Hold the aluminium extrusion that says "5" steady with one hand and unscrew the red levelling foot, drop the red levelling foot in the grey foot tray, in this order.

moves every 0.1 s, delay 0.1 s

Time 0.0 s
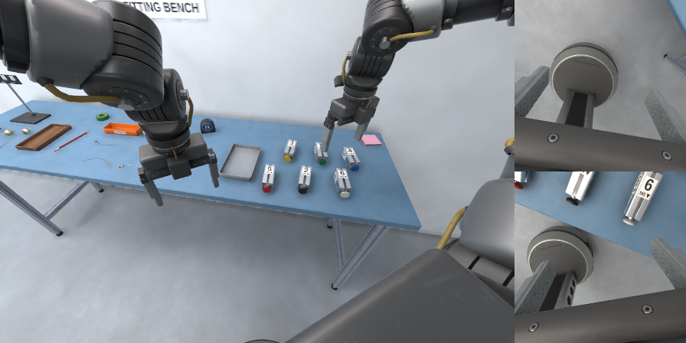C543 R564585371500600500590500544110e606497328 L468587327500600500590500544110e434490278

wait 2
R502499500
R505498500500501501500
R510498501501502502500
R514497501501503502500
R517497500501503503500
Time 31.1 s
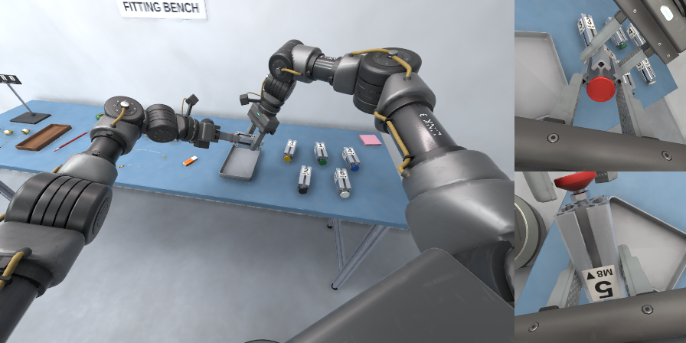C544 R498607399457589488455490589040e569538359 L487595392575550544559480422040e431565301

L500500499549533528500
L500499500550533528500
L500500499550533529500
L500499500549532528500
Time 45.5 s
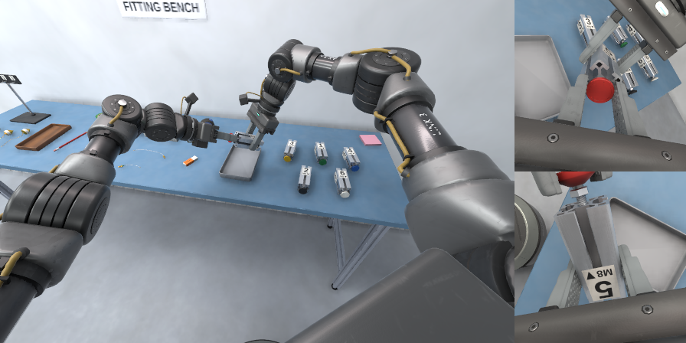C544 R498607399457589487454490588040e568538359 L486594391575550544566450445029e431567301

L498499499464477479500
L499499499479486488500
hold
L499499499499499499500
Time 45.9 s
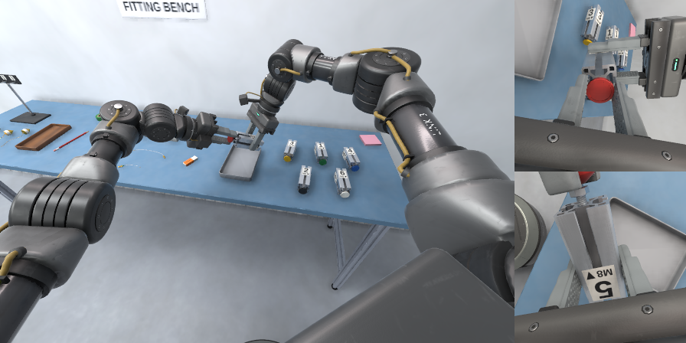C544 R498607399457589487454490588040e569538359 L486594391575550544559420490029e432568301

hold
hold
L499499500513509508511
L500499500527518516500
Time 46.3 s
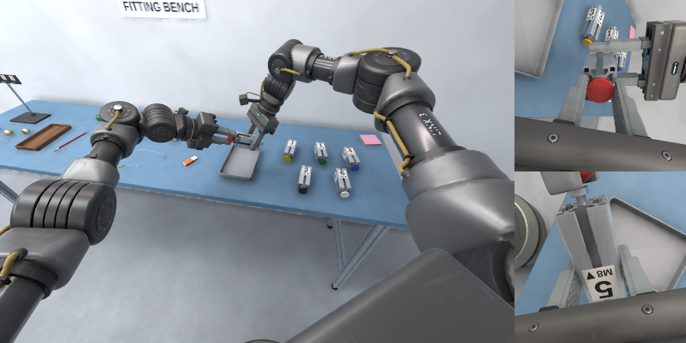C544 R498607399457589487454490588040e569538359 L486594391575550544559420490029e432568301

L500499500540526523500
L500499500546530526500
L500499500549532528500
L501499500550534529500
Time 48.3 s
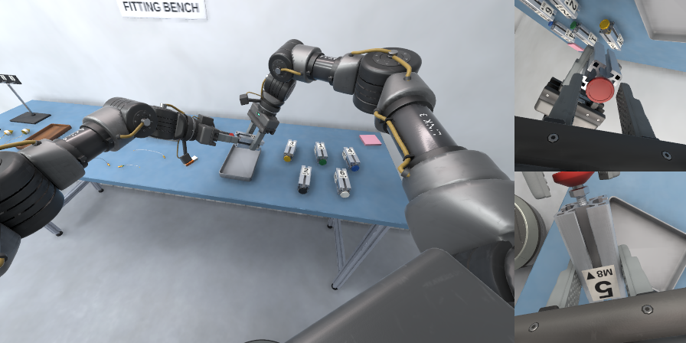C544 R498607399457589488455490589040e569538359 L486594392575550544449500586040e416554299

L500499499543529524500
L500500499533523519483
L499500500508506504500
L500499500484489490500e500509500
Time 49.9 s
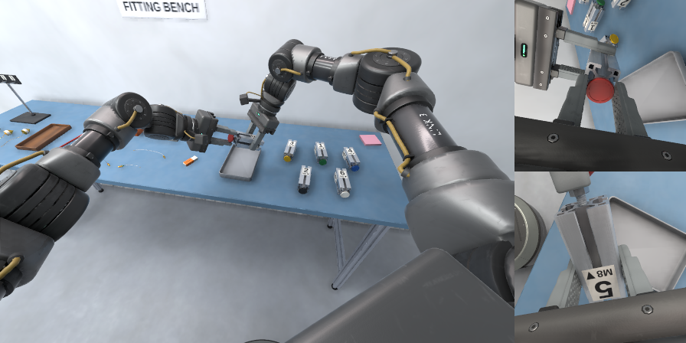C544 R498607399457589488455491589040e569538359 L486594391575550543466586461029e424564300

L499499500450467472500
L499499499451467472500
L499499499451467472500
L499499499450467472500
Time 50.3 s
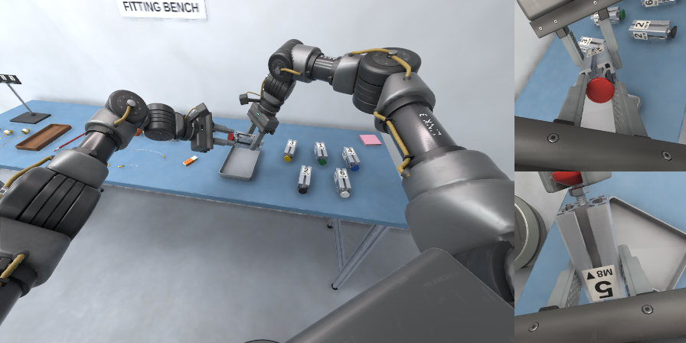C544 R498607399457589487455491589040e568538359 L486594391575550544524542412029e427566301

L498499499450467472500
L499499499451467472500
L499499499451468472500
L498499499451468471500
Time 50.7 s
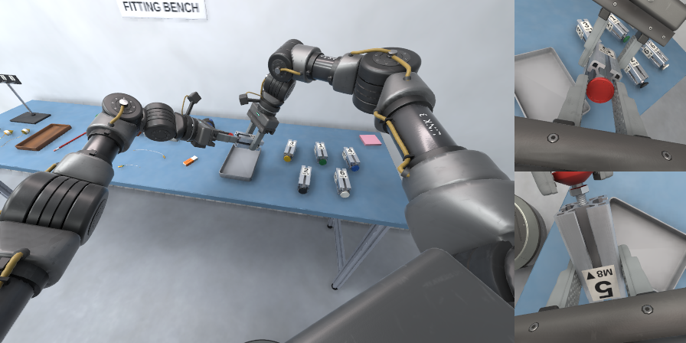C544 R498607399457589487455491589040e568538359 L486594391575550544563467430029e431567301

L498499499457471475500
L499499499465477480500
L499499499479486488500
hold
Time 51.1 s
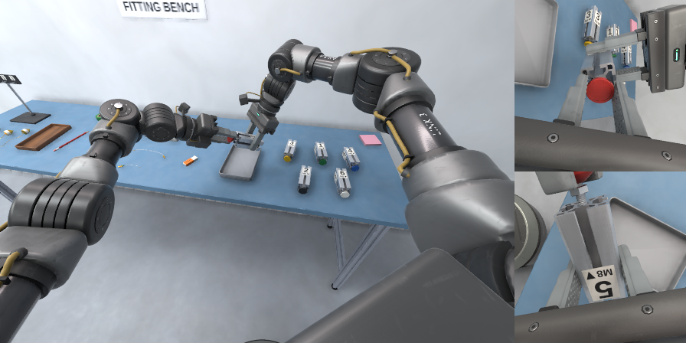C544 R498607399457589487455491589040e569538359 L486594391575550543560422486029e432567301

L499499499499499499500
hold
hold
L499499499513509508511
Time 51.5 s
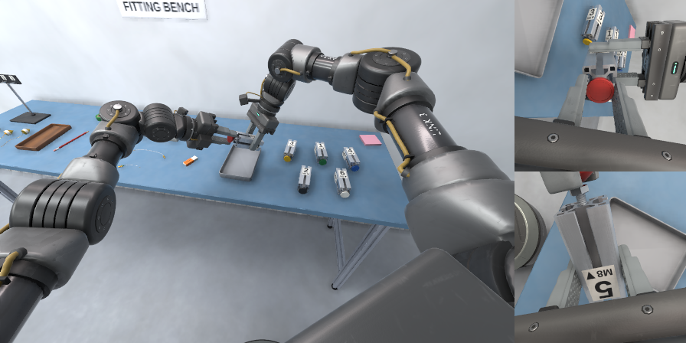C544 R498607399457589487454490588040e568538359 L486594391575550544559420491029e432568301

L500499500527518515500
L500499500540526523500
L500499500546530526500
L500499500550533529500
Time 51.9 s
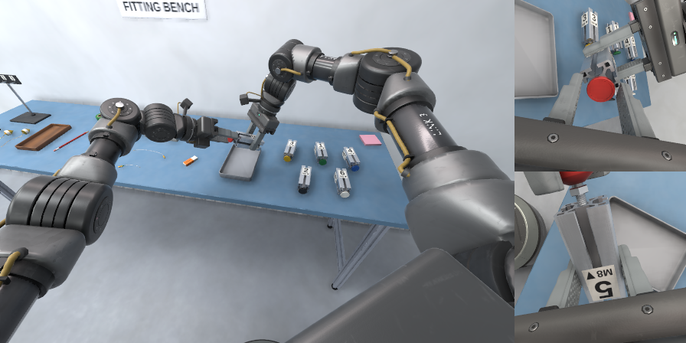C544 R498607399457589488455491589040e569538359 L486594391575550544566453442040e431567301

L501499500550534529500
L501500500550533529500
L500500500550533528500
L500500500549533528500
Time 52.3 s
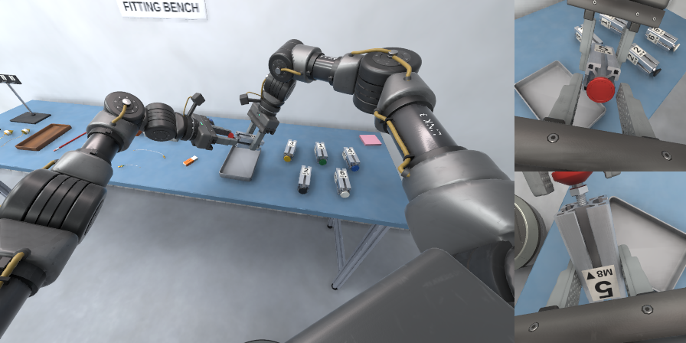C544 R498607399457589488455490589040e569538359 L486594391575550544534528410040e428565301

L500499500550533528500
L500499499550533528500
L500500499549532528500
L499499499550532529500
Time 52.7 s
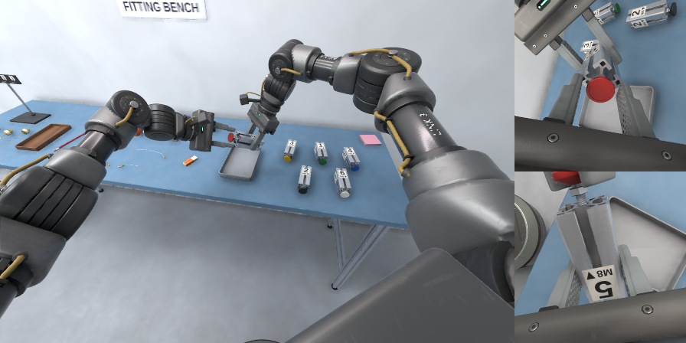C544 R498607399457589488455490589040e569538359 L486594392575550543476582447040e424563300

L500500499549533528500
L499499500549533528500
L500499500550533528500
L500500499550532528500
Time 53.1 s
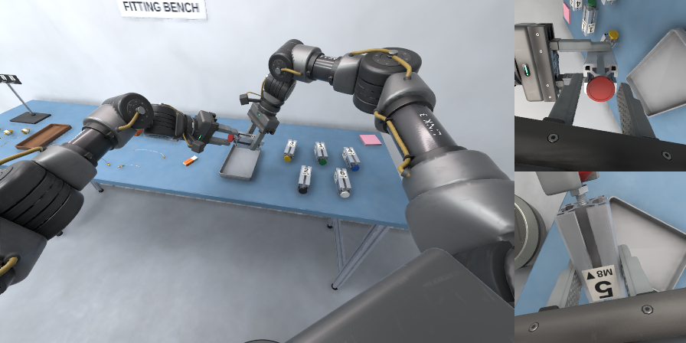C544 R498607399457589488455490589040e569538359 L486594391575550543437574524040e420560300

L500500499550533528500e492492498
L500500500549533528500
L500499501550533528500
L500499500550532528500
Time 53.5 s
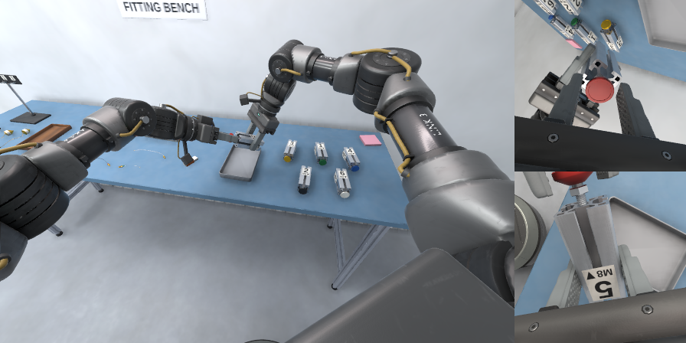C544 R498607399457589488455490589040e569538359 L486595392575550543445510583040e417556299

L500499499549532528500
L499500499543528525500
L499500499533522519483
L500499499509506505500
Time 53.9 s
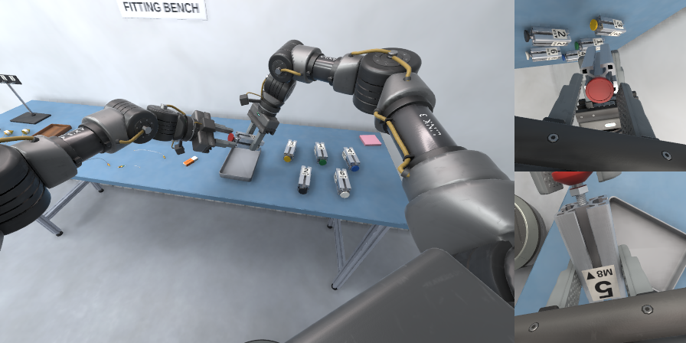C544 R498607399457589488455490589040e569539359 L486595391575550544487447584034e415551298

L500499499483489490500
L500499500463476479500
L500500500455470474500
L500500500451467472493
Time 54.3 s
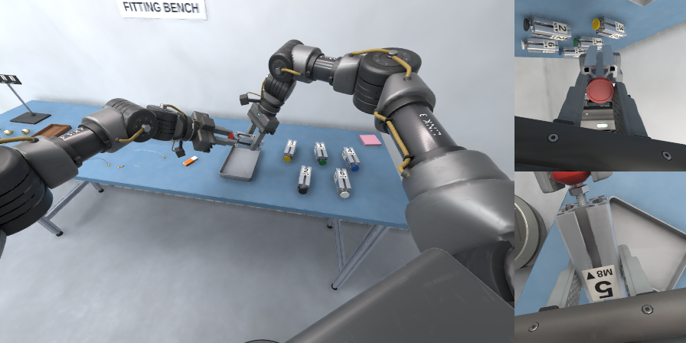C544 R498607399457589488455491589040e569538359 L486594391575550543457486589029e416554299

L500500500451467471504
L500499500451467472500
L500499500451467472500
L500499500450467472500
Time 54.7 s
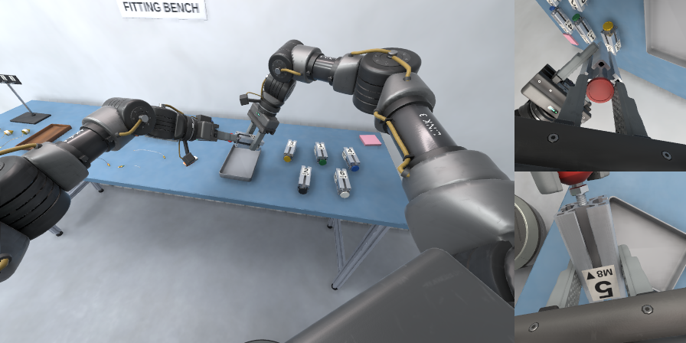C544 R498607399457589487455491589040e569539359 L486594391575550543434559547029e419559299

L500500500451467472500
L500500500451466472500
L499500500451467472500
L499500500451467472500
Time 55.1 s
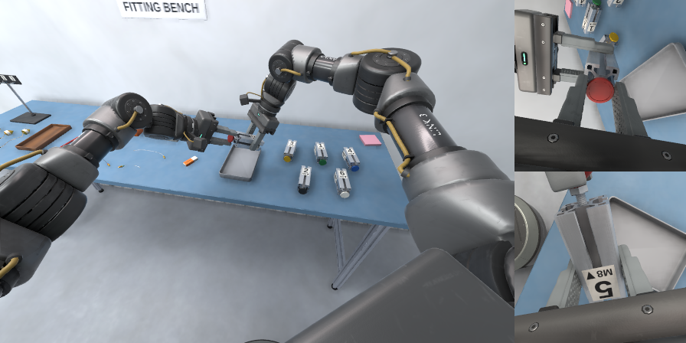C544 R498607399457589488455491589040e569539359 L486594391575550543460587470029e423563300

L499499500450467472500
L499499500450467472500
L499499500450467472500
L499499499450466472500
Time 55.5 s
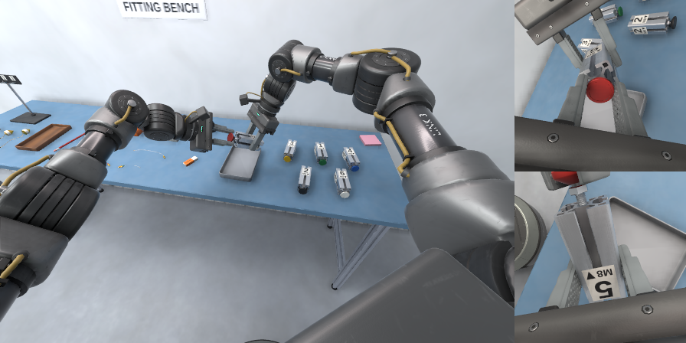C544 R498607399457589488455491589040e568538359 L486594391575550543516549415029e427564301

L499499499451467472500
L498499499451467472500
L498499499451467472500
L499499499450467472500
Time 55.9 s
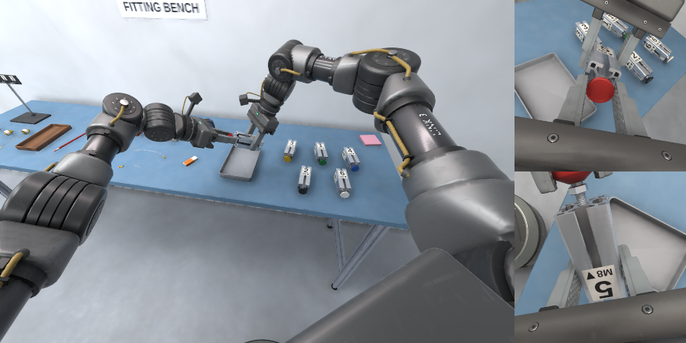C544 R498607399457589487455491589040e569538359 L486594391575550543561475424029e430566301

L499499499452468472500
R501499500500500500500 L499499499458472475500
L498499499465477480500
L498499499479486488500
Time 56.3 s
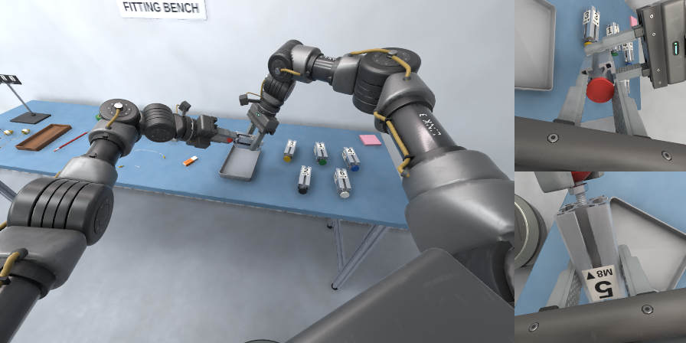C544 R498607399457589487454491588040e568538359 L486594391575550543562424481029e432568301

L499499500491494495500
hold
hold
hold
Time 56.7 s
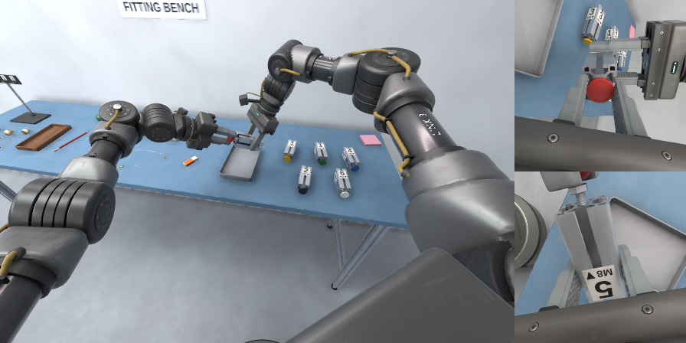C544 R498607399457589487454491588040e568538359 L486594391575550543559419491029e432567301

L499499499514509508511
L499499500527518516500
L500499500540526523500
L501499500546530526500
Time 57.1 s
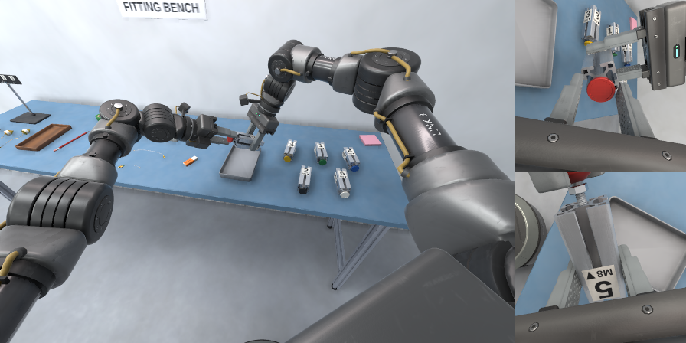C544 R498607399457589487454491589040e569538359 L486594391575550543566439457040e431567301

R500499500 L501500500549532528500
L501499500550533528500
L500499500550533528500
L500500500549533528500
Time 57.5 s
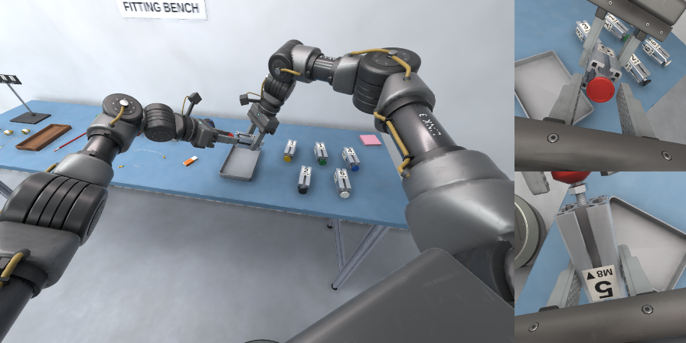C544 R498607399457589487454491589040e568538359 L486594391575550543545509411040e429566301

L500499500549532528500
L500499500550533529500
L500500499550533529500
L500499499550533529500
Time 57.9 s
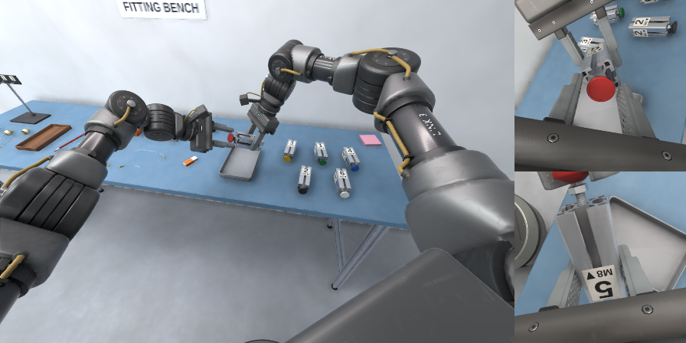C544 R498607399457589487454491589040e569538359 L486594391575550543491573432040e425564301

L499500500550533528500
L500500500549533528500
L500500500549532528500e490495497
L500499499550533528500
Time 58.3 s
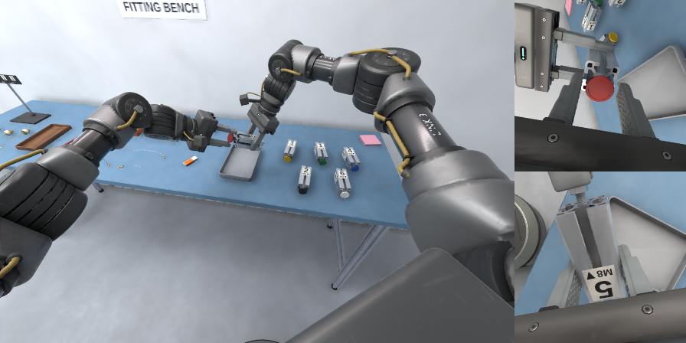C544 R498607399457589487454491589040e568538359 L486594391575550543443582504040e421561300

L500500499550533528500
L499499500550533528500
L500499500550533528500
L499499500549533528500
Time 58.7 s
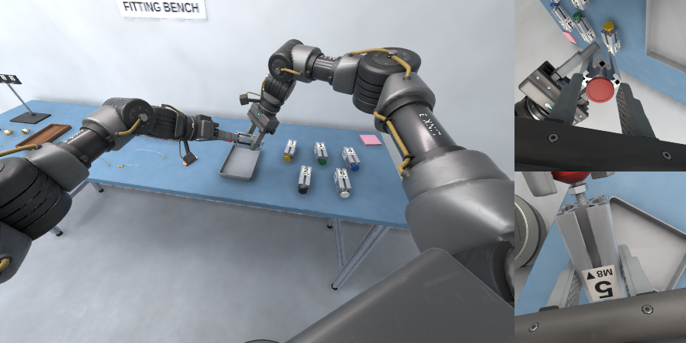C544 R498607399457589487454491589040e569538359 L486594391575550544438529573040e417557299

L500500499549532528500
L500500499548531527500
L500500499543529525500
L500499500534522519483
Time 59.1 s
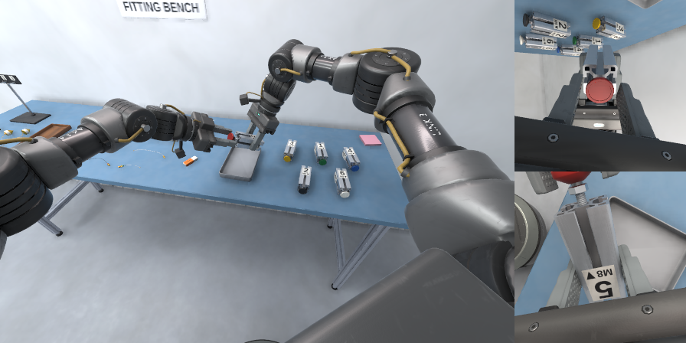C544 R498607399457589487454491589040e569538359 L486594391575550543478457588040e415552298

L500499500509506505500
L500500499483489490500
L500499500464476479500
L500499500455469474500
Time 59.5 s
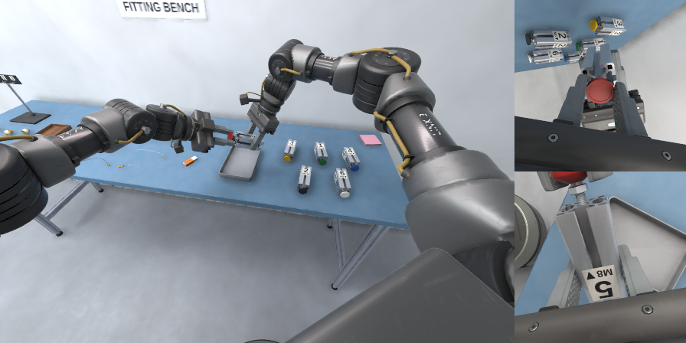C544 R498607399457589487455491589040e568538359 L486594391575550543470468590029e415552298

L500499500451467472500
L500499500451467471493
L500500500451467471504
L499500500450467471500
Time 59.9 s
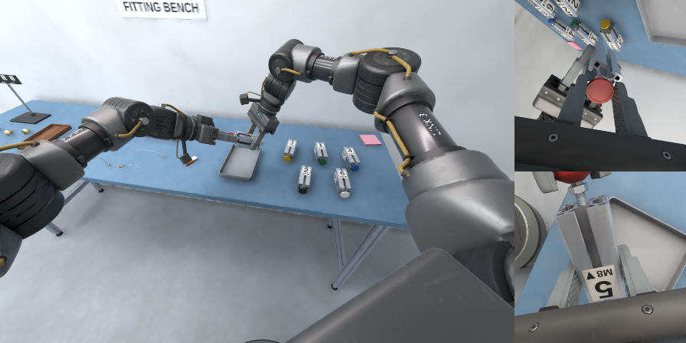C544 R498607399457589487455491589040e568538359 L486594391575550543435542563028e417558299

L499499500450467472500
L499499500450467472500
L500500500451467472500
L500500500451467472500
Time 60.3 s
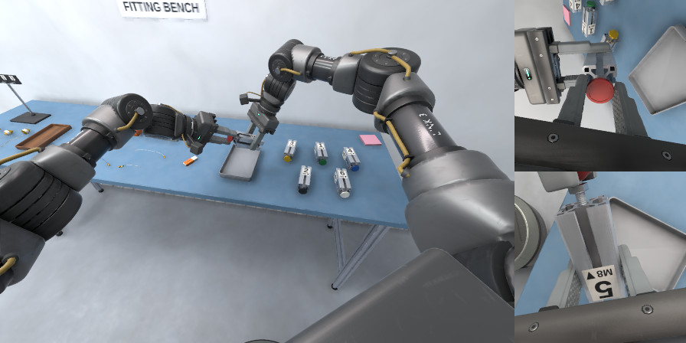C544 R498607399457589487455491589040e568538359 L486594391575550543449586490029e421562300

L499500500450466472500
L499499500450467472500
L499499500451467472500
L499499499451467472500
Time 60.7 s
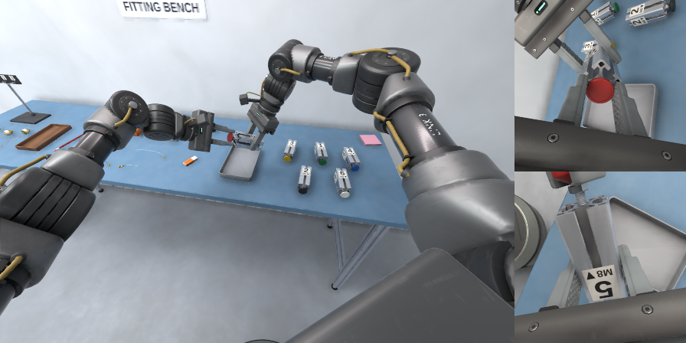C544 R498607399457589487455491589040e568538359 L486594391575550544502564423029e425565300

L498499499451467472500
L498500499450467472500
L498499499450467472500
L499499499451468472500
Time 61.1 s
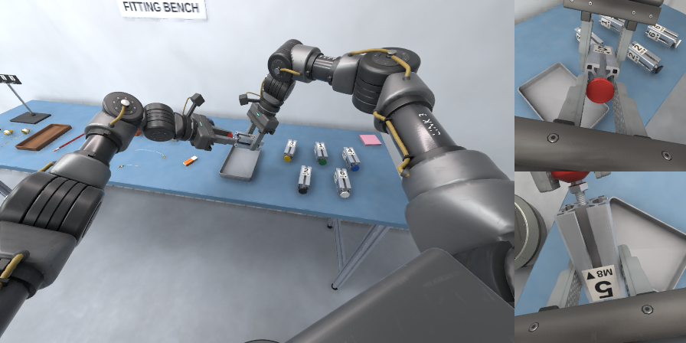C544 R498607399457589487455491589040e568538359 L486594391575550544549504413029e428566301

L499499499451468472500
L498499499452468472500
L498499499457471475500
L498499499465477480500
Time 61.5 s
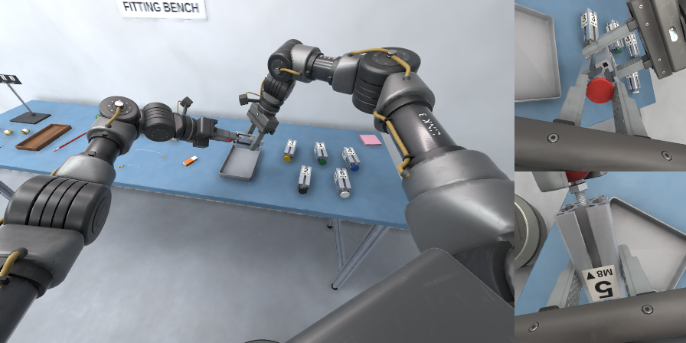C544 R498607399457589487454491588040e568538359 L485594391575550544565431468029e431568301

L499499499479486488500
L499499499
L499499499499499499500
hold
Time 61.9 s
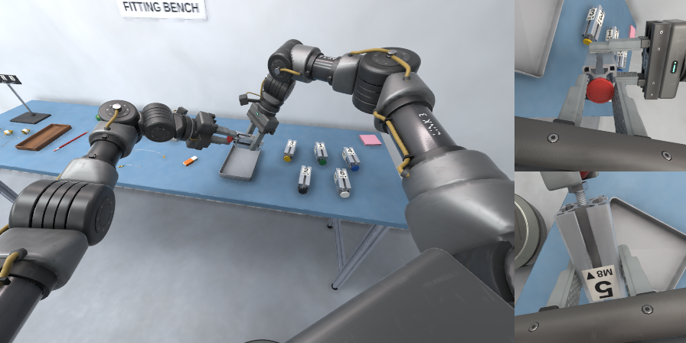C544 R498607399457589487454491588040e568538359 L486594391575550544559420491029e432568301

hold
L499499499513509507511
L499499500527518515500
L500499500540526523500
L500499500546530527500
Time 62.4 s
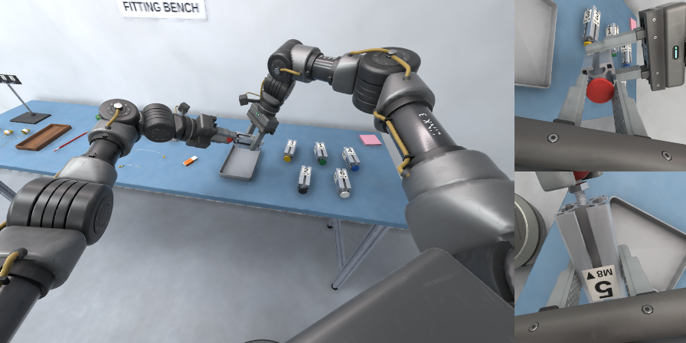C544 R498607399457590487454491589040e568538359 L485594391575550544566438458040e431567301

L501499500550533529500
L501499500550533528500
L500500500550533528500
L500500500549533528500
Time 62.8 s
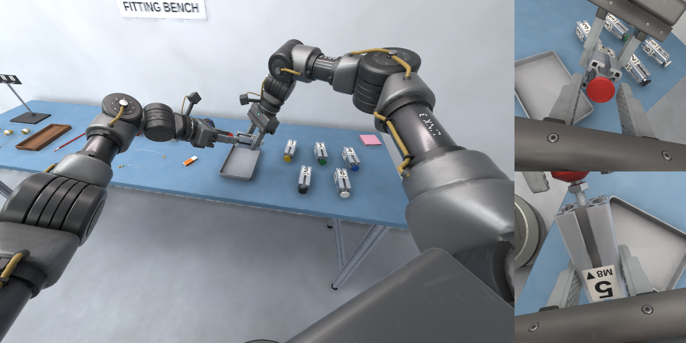C544 R498607399457589487455491589040e568538359 L486594391575550544545509411040e428566301

L500499500549533528500
L500499499549533529500
L500500499550532529500e491500499
L500499500550533528500
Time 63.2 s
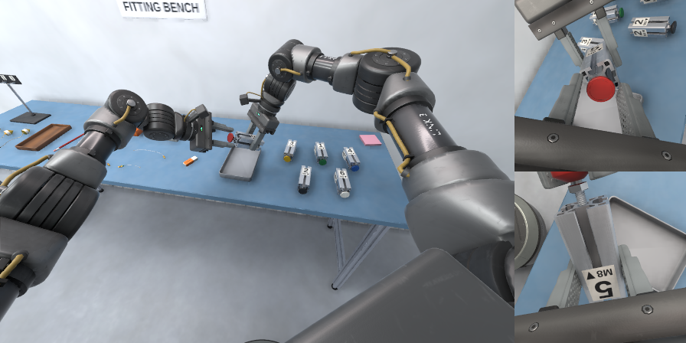C544 R498607399457589487454491589040e568538359 L486594391575550543490573432040e425564300

L499500500550533528500
L499500500550533529500
L500500499550533528500
L500499500550533528500
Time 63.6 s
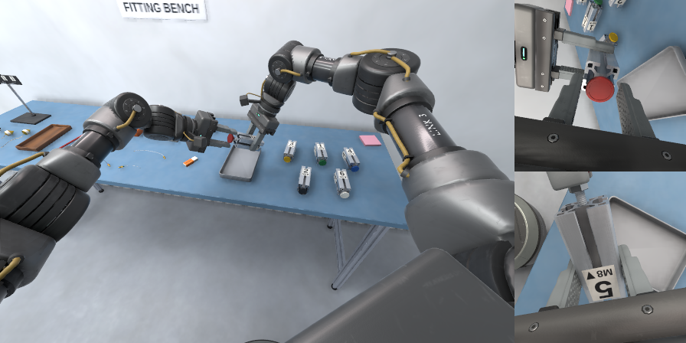C544 R498607399457589487454491589040e568539359 L486595391575550543443582504040e421562300

L500499499549533528500
L500499499549532528500
L500499499549532528500
L500500499549533528500
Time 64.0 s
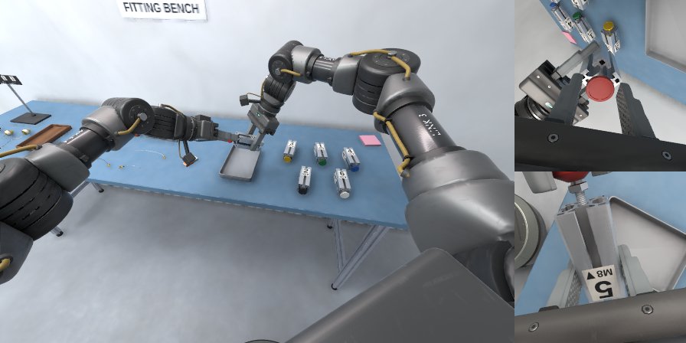C544 R498607399457589487454491589040e568539359 L486595391575550544438529573040e417558299

L500499500550533528500
L500499500549532527500
L500500500543529524500
L499500499533522519483
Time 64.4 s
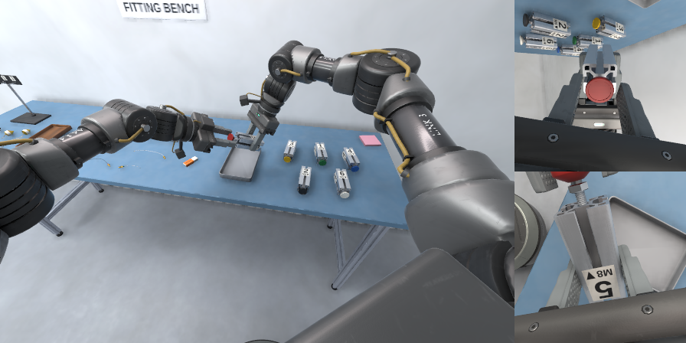C544 R498607399457589487454491589040e568539359 L486595391575550543478457588040e415552298

L500500499509506505500
L500499500484489491500
L500499500464476479500
L500499500455470474500
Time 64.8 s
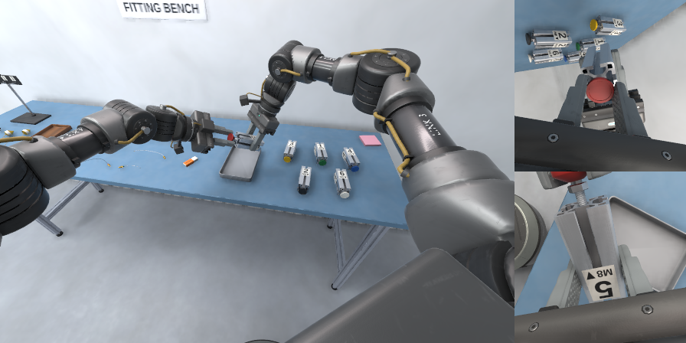C544 R498607399457589487455491589040e569539359 L486595391575550543470468590029e415553298

L500500500451467472493
L500500500450466471504
L500500500450467471500
L500500500451467472500
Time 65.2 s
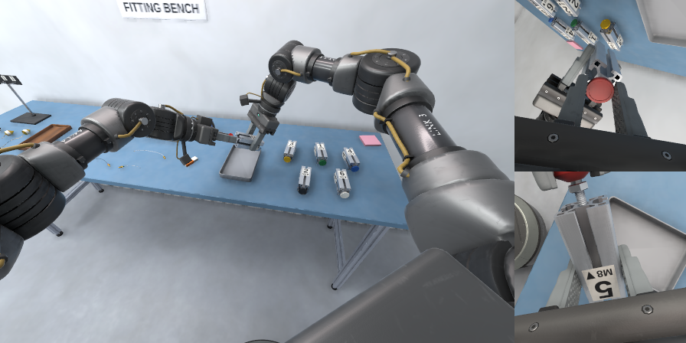C544 R498607399457589487455491589040e569539359 L486595391575550543435543563029e417559299

L500499500451467472500
L500500500451467472500
L500500500451467472500
L499500500450467472500
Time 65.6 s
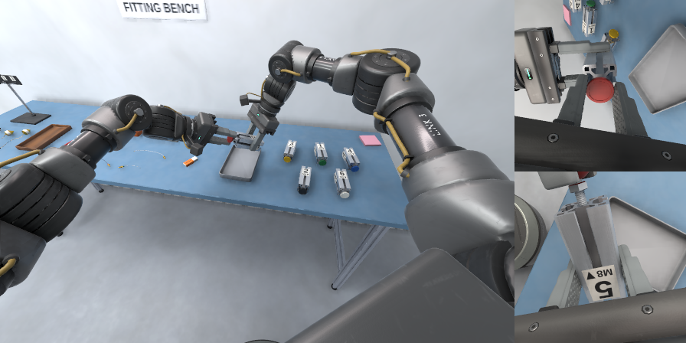C544 R498607399457589487455491589040e568539359 L486595391575550543449586490029e421563300

L499500500450467472500
L499500500450467472500
L499500500450467472500
L499499499450467472500
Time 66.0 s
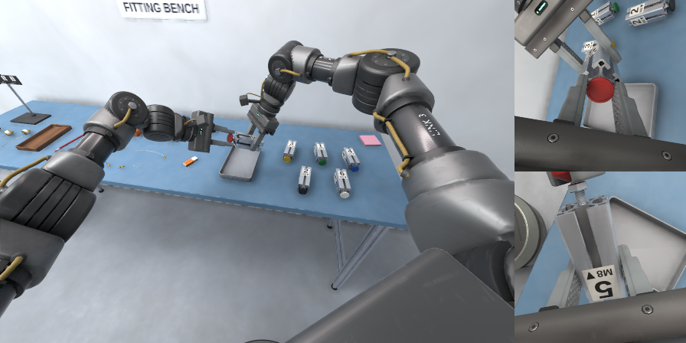C544 R498607399457589487455491589040e568539359 L486594391575550543502564424029e425565300

L499499499450467472500
L499499499450467472500
L499499499451467472500
L499499499450467471500
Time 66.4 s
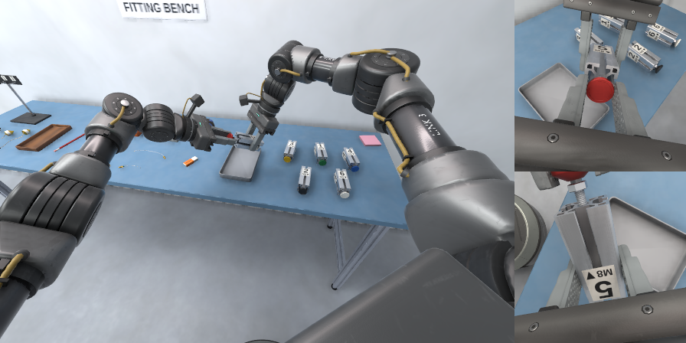C544 R498607399457589487455491589040e568539359 L485594391575550544553494416029e429567301

L499499499451468472500
L498499499452468472500
L499499499457471475500
L499499499464476479500
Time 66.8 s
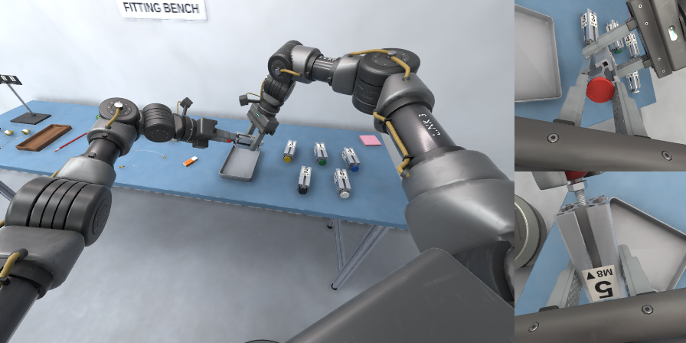C544 R498607399457589487454491588040e568539359 L485594391575550544565431468029e431569301

L499499499479486488500
L499499499491494495500
hold
hold
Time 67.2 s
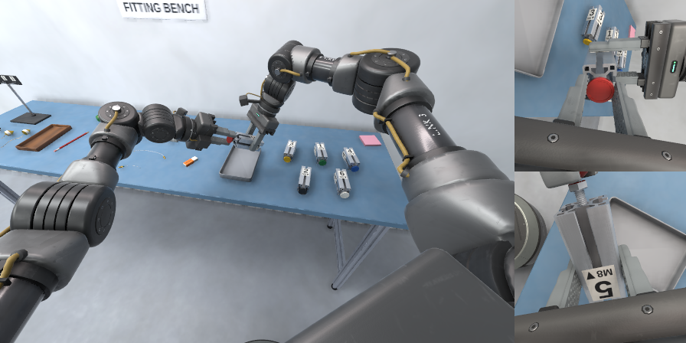C544 R498607399457589487454491588040e568539359 L485594391575550544559420491029e432569301

L499499499513509508511
L499499500527518515500
L500499500540526522500
L501500500546530526500
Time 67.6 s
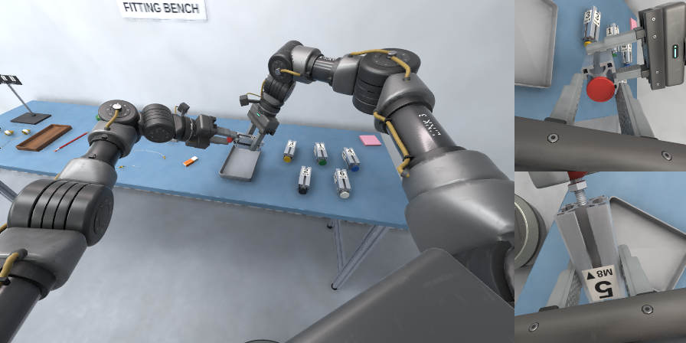C544 R498607399457589487455491589040e568539359 L485594391575550544566438457040e430568301

L501500500550533529500
L501500500549533529500
L500499500549533529500
L500499500549533528500
